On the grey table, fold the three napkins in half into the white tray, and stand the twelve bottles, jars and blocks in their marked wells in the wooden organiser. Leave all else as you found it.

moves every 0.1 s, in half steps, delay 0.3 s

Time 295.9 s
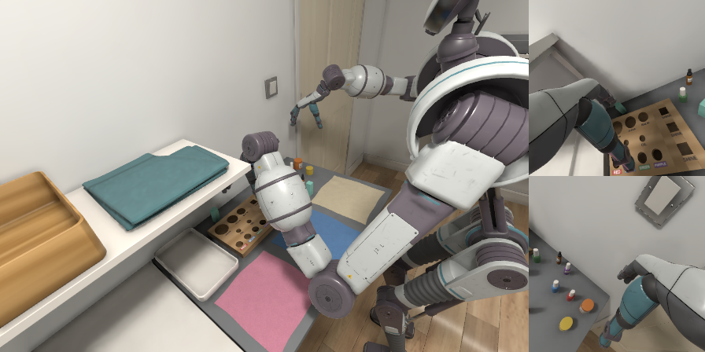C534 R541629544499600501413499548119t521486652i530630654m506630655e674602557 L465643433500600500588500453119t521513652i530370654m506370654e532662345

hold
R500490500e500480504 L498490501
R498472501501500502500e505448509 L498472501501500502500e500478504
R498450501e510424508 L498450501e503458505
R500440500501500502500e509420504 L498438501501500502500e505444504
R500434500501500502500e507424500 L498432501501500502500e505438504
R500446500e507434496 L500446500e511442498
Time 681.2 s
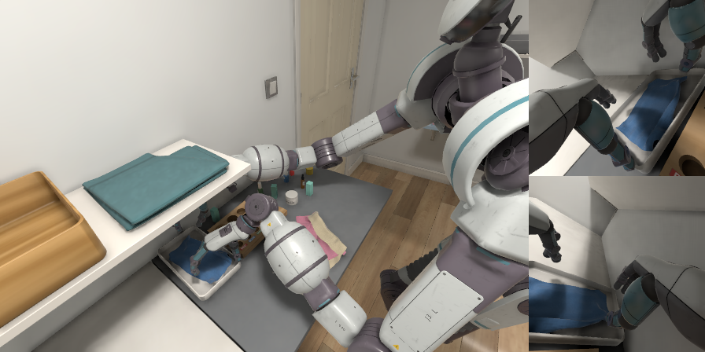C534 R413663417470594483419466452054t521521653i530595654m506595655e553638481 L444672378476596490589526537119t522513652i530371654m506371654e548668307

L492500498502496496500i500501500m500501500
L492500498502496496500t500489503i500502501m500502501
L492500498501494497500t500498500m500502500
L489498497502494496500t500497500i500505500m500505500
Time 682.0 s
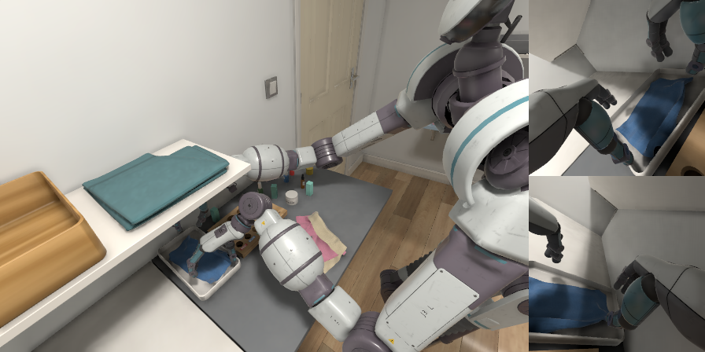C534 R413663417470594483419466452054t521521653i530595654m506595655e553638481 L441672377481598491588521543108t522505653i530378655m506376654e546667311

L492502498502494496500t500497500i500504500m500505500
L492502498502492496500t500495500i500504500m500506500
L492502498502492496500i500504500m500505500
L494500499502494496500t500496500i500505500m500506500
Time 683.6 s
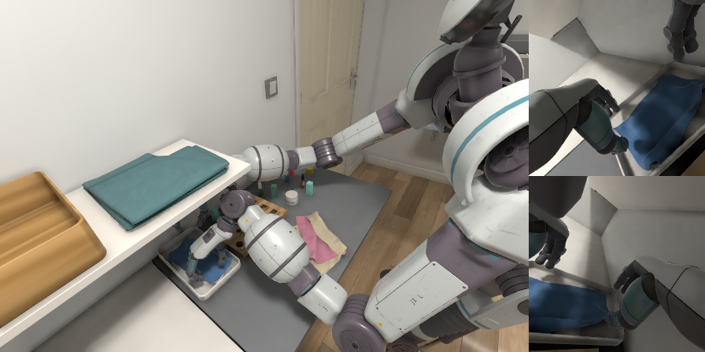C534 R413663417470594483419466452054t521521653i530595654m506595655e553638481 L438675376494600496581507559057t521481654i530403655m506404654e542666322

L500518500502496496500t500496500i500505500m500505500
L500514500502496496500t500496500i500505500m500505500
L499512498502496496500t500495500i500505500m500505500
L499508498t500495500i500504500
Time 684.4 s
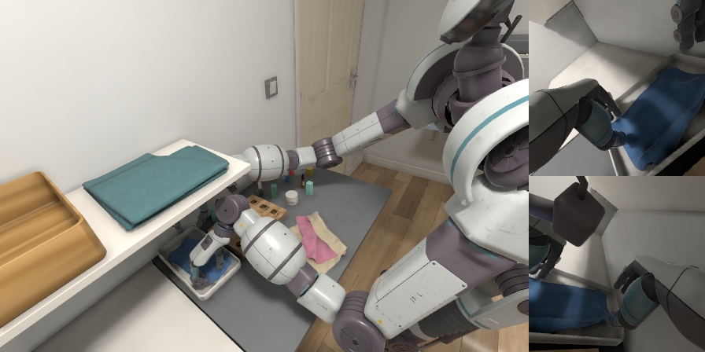C534 R413663417470594483419466452054t521521653i530595654m506595655e554638481 L438681376500600500578500563033t522469653i530416655m506415654e543667324

L500502500
L500508500
L501514502
L502516503
L502516503
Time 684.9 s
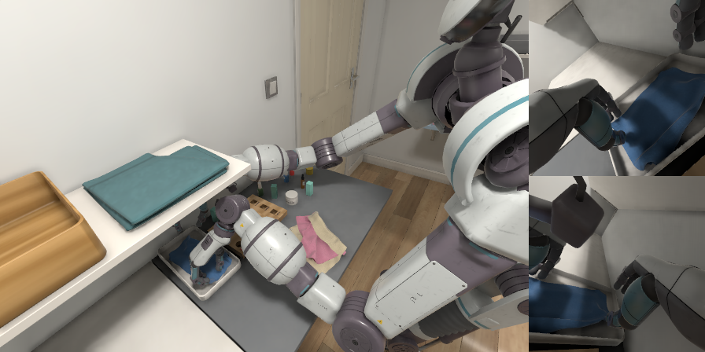C534 R413663417470594483419466452054t521521653i530595654m506595655e553638481 L438681376500600500578500563033t521469653i530416655m506415654e543667323

hold
hold
hold
hold
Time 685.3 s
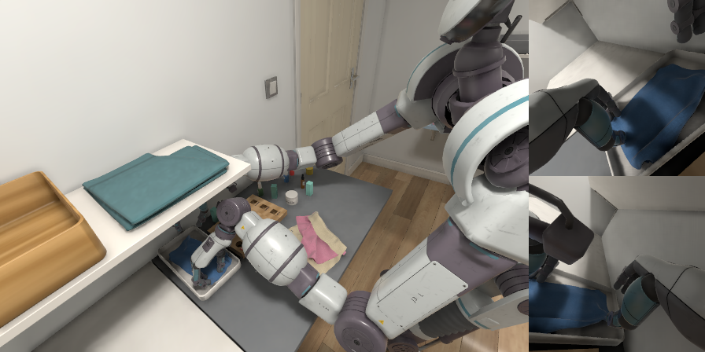C534 R413663417470594483419466452054t521521653i530595654m506595655e554638481 L438684376500600500578500563033t521469653i530416655m506415654e544667324

L500502500
hold
L500504500
hold
L500504500
hold
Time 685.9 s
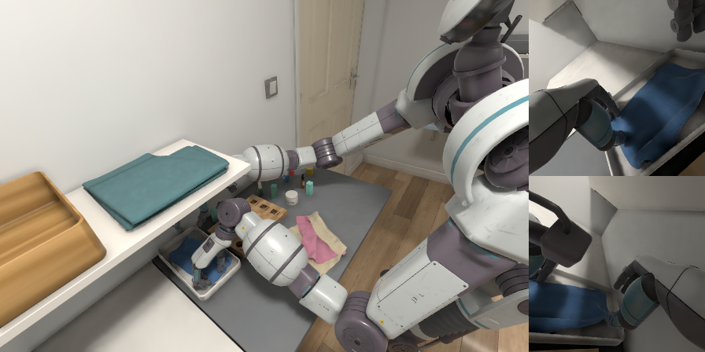C534 R413663417470594483419466452054t521521653i530595654m506595655e554638481 L438684376500600500578501563033t521469653i530416655m506415654e544667324

Lt500500501
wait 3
Lt500498500i500502500m500502500
Lt500494499i500504500
Lt502481495i500512497m500506498
L500502500t503471490i499518494m500509496
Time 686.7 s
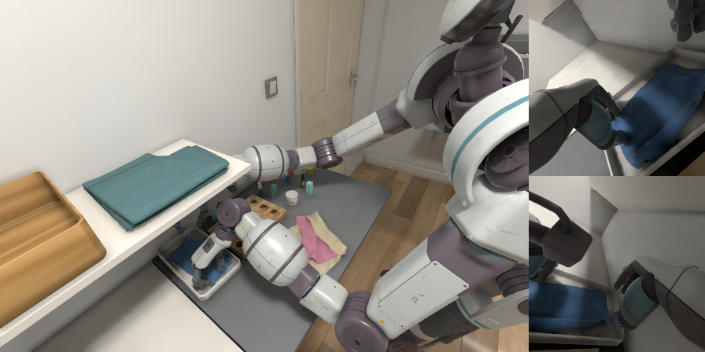C534 R413663417470594483419466452054t521521653i530595654m506595655e554638481 L438684376500600500578500563032t521468654i530416655m506416654e544667324

Lt503472490i499518494m500510497
L500500500t502480492i500513495m500508498
L500502500t502485494i500511496
Lt501490496i500510497m500502500
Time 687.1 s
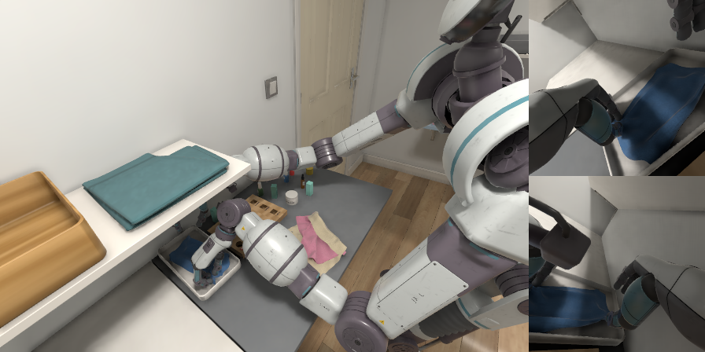C534 R413663417470594483419466452054t521521653i530595654m506595655e553638481 L438685376500600500578500563000t523447648i529429651m506425651e544668324

L500504500t500496499i500507498m500499501
Lt500501501i500504500m500498502
L500504500t500504502i500502500m500497502
Lt500505503i500500501m500498502
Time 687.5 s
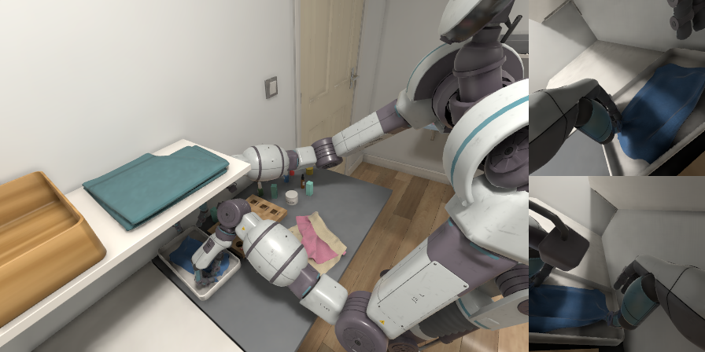C534 R413663417470594483419466452054t521521653i530595654m506595655e553638481 L438685376500600500578501563000t523446648i530428652m506429651e544668324

Lt500506503i500499501
Lt499505502i500498501m500499501
hold
Lt499505502i500498501
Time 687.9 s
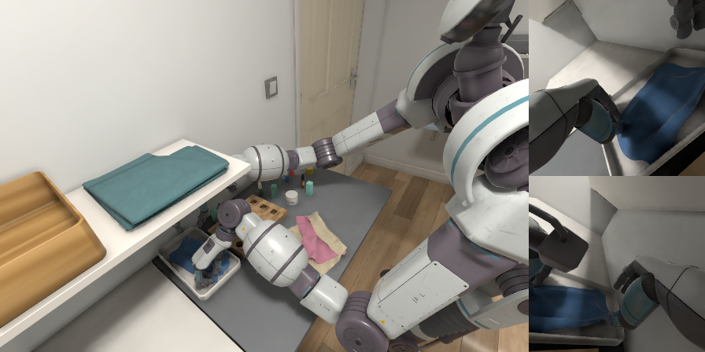C534 R413663417470594483419466452054t521521653i530595654m506595655e554638481 L438685376499600500578501563002t522450651i530430653m506427653e544668324

Lt499506502i500498501m500500501
L500504500t500502501
L502504499t501494498i500504499m500503499
Lt502482493i500512495m500506497
L500502500t504471487i499520492m500510495
Lt504472487i499519492m500509496
L500502500i499520491
Lt505473487i500521491m501506498
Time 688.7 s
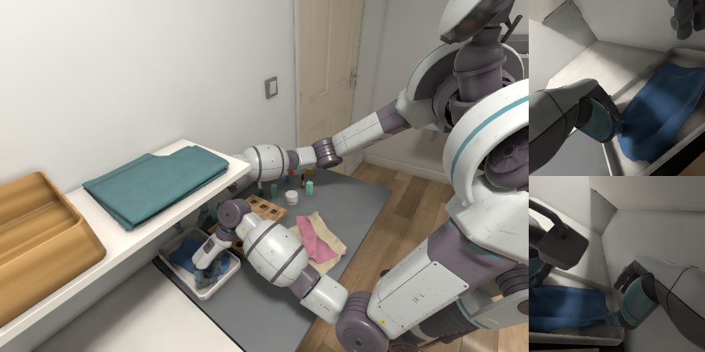C534 R413663417470594483419466452054t521521653i530595654m506595655e554638481 L438685376500600500578501563000t522447650i530431653m506431652e545668324

Lm501507497
Lt505472486i501522490
Lt505472486m500508497
Li502523490
hold
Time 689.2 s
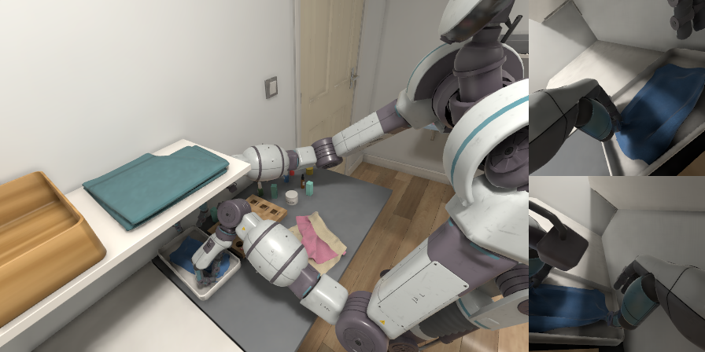C534 R413663417470594483419466452054t521521653i530595654m506595655e554638481 L438685376499600500578501563000t520445650i527430654m506433652e545668324

hold
Lt506472486i495516492m501509496
Lt506472486i493513494
hold
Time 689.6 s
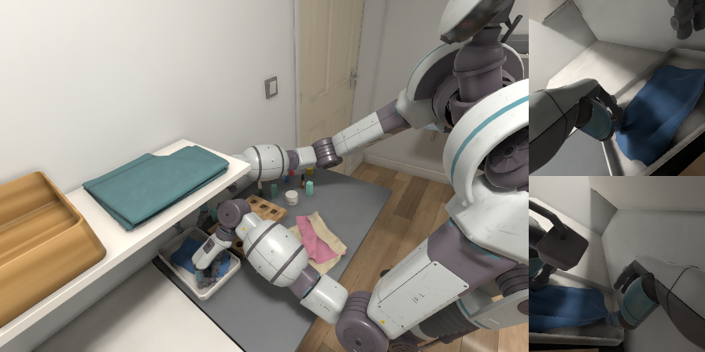C534 R413663417470594483419466452054t521521653i530595654m506595655e554638481 L438685376499600500578501563000t520445650i536438651m506433652e544668324

Li496515493
Li500518491
Lm500512494
Lt509476488i498514493
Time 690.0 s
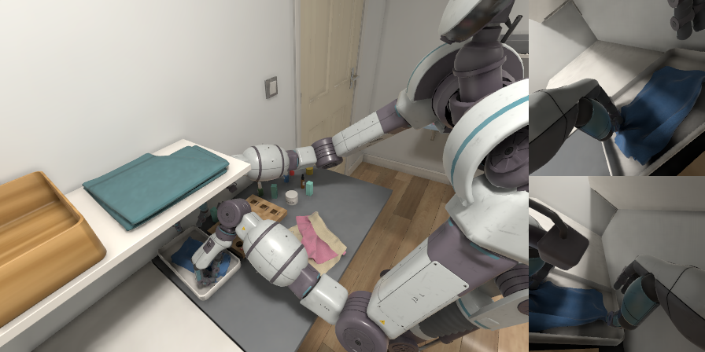C534 R413663417470594483419466452054t521521653i530595654m506595655e554638481 L438685376500600500578500563000t516441649i530437652m506430654e545668324

hold
hold
Lt509476488m501513494
Li496508495
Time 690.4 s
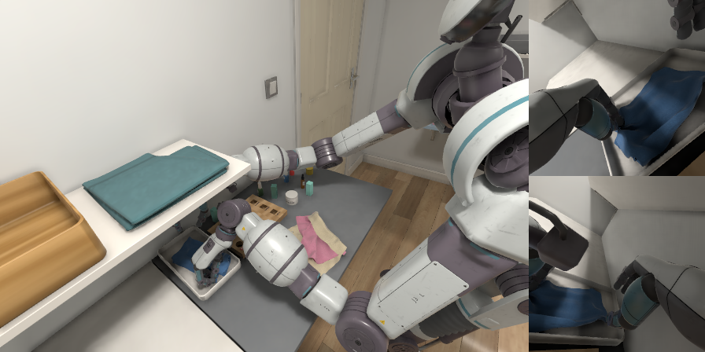C534 R413663417470594483419466452054t521521653i530595654m506595655e554638481 L438685376500600500578501563000t517439648i532443650m505430654e544668324

hold
Li497509495
Li499511494
hold
